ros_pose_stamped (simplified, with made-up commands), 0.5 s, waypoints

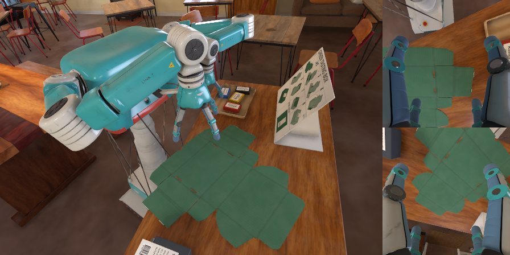R 488 -143 332, 4 0 -100, 18 98 1, 126, tips 0 -73 123, 72 0 123, 0 72 123, -72 0 123. L 313 134 197, -9 0 -100, -62 78 6, 126, tips 0 73 123, 73 0 123, 0 -73 123, -73 0 123. Base. Camera 768 -484 719, -49 56 -67, 79 60 -8
right_pose: {position: {x: 0.4876, y: -0.1434, z: 0.3324}, orientation: {x: 0.091, y: 0.996, z: 0.002, w: 0.018}}
right_gripper: {position: 0.1261}
right_thumb: {thumb_x: 0.0000, thumb_y: -0.0726, thumb_z: 0.1232}
right_index: {index_x: 0.0724, index_y: 0.0000, index_z: 0.1233}
right_middle: {middle_x: 0.0000, middle_y: 0.0724, middle_z: 0.1233}
right_ring: {ring_x: -0.0724, ring_y: 0.0000, ring_z: 0.1233}
left_pose: {position: {x: 0.3127, y: 0.1341, z: 0.1975}, orientation: {x: 0.330, y: -0.943, z: -0.015, w: 0.043}}
left_gripper: {position: 0.1261}
left_thumb: {thumb_x: 0.0000, thumb_y: 0.0727, thumb_z: 0.1231}
left_index: {index_x: 0.0728, index_y: 0.0000, index_z: 0.1231}
left_middle: {middle_x: 0.0000, middle_y: -0.0728, middle_z: 0.1231}
left_ring: {ring_x: -0.0728, ring_y: 0.0000, ring_z: 0.1231}
base: {forward: 0.0000, left: 0.0000, turn_left: 0.000}

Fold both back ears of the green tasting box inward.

right_pose: {position: {x: 0.3337, y: -0.1650, z: 0.2247}, orientation: {x: 0.363, y: 0.931, z: 0.000, w: -0.016}}
left_pose: {position: {x: 0.3125, y: 0.1339, z: 0.1979}, orientation: {x: 0.330, y: -0.943, z: -0.015, w: 0.043}}
base: {forward: -0.0001, left: 0.0000, turn_left: 0.001}
